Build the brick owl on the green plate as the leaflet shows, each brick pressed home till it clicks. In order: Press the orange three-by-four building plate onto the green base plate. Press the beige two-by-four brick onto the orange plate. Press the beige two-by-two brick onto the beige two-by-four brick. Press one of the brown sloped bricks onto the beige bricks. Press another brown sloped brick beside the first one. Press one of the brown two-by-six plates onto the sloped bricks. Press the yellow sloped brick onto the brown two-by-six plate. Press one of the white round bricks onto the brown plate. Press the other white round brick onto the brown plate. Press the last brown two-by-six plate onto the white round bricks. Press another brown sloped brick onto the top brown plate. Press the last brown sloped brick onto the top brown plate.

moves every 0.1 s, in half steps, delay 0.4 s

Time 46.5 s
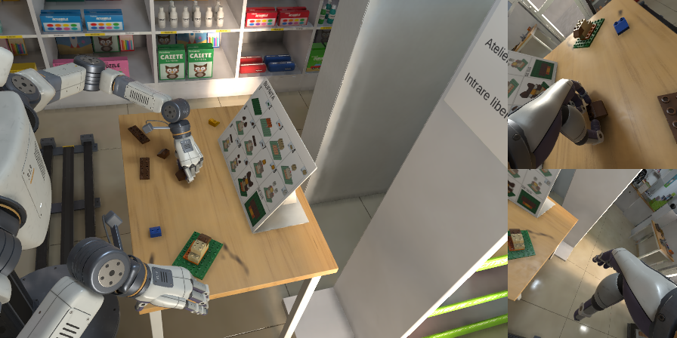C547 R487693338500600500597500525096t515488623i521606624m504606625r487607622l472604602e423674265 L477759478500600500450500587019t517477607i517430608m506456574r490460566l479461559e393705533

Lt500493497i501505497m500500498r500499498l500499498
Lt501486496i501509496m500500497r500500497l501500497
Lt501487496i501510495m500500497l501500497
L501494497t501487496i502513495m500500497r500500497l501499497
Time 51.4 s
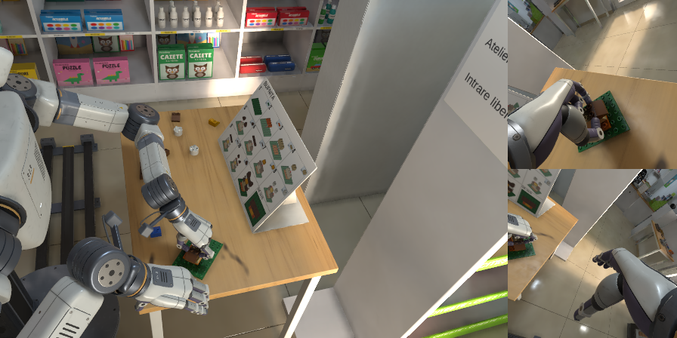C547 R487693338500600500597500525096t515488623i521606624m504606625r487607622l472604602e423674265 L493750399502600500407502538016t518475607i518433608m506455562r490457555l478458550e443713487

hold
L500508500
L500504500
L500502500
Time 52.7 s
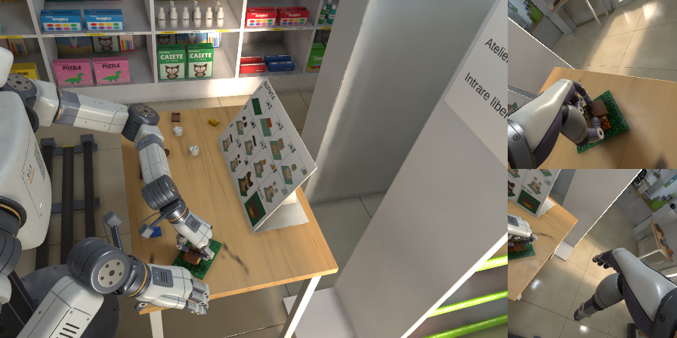C547 R487693338500600500597500525096t515488623i521606624m504606625r487607622l472604602e423674265 L493751399502600500407502538017t518475606i518433608m506455562r490457555l478458550e443713487

Lt499500499i499498500m500501505r500502504l500502504
Lm500502507l500501503
Lm500501509r500502507l501502506
L500498500t499500500m500500506l501501503
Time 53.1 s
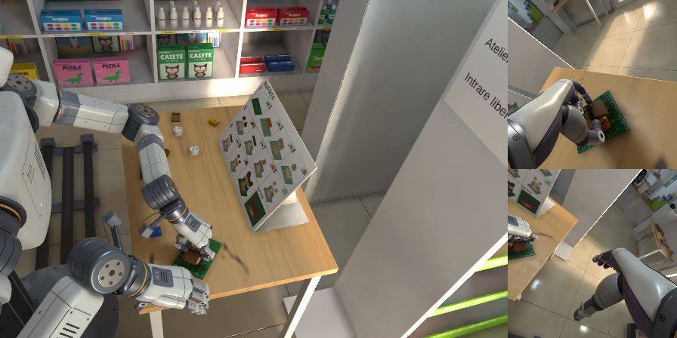C547 R487693338500600500597500525096t515488623i521606624m504606625r487607622l472604602e423674265 L493750399502600500407502538024t518480607i518428608m506455562r490457555l478458551e443713487

L500490500m500500505r500500502l500500502
L500474500r500500502l500500502
L490466516500508500500i499500500r500500502
L477466546500522500500
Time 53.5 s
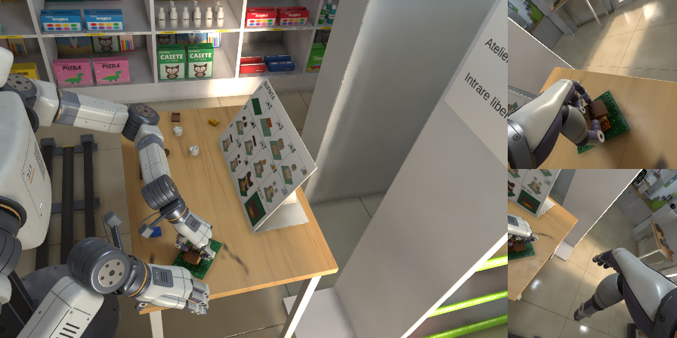C547 R487693338500600500597500525096t515488623i521606624m504606625r487607622l472604602e423674265 L493750399502600500407502538023t517479606i517427608m506456572r490459562l479461556e443713487

L464474577501534502500r500500502l500500502e463470594
L453482596501544502500e442466614
L447490606500550500500l501500501e424464618
L446496609500552500500r500501501e411466611
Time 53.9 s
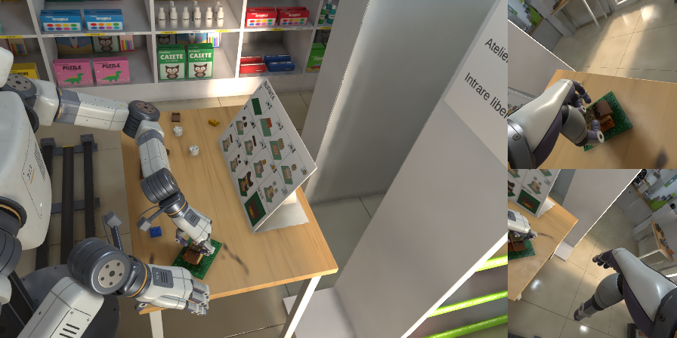C547 R487693338500600500597500525096t515488623i521606624m504606625r487607622l472604602e423674265 L490744405502600500412502547023t517479607i516427608m506457574r490459564l478461558e442710492

L446498609501550502500
L448500608501550502500
L448502608501552502500
L448504608501552502500
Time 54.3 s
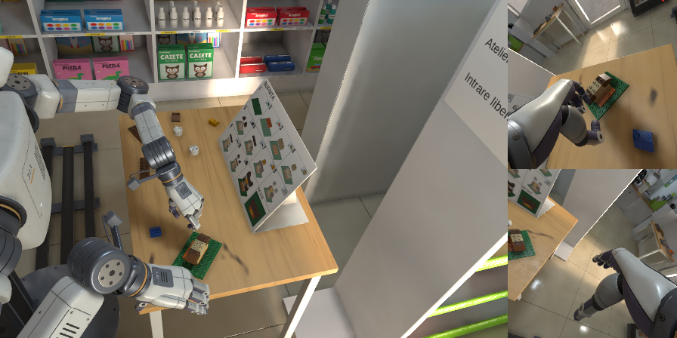C547 R487693338500600500597500525096t515488623i521606624m504606625r487607622l472604602e423674265 L481742424502600500430501571023t516479607i516427608m506457574r490459566l479461559e427703516

L446506609499552503500
L448506608499550503500
L447508611501550502500
L446508609501552502500
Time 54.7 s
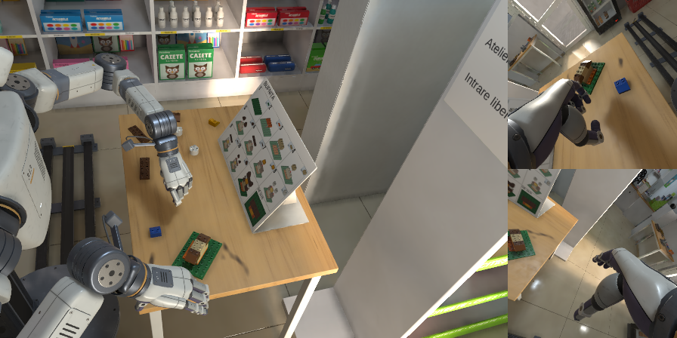C547 R487693338500600500597500525096t515488623i521606624m504606625r487607622l472604602e423674265 L468742450502600500464500593023t516479607i516427608m506457574r490460566l479461559e407697531

L446512609501552502500
L447510611501552502500
L446512609501552502500
L448512608501552502500
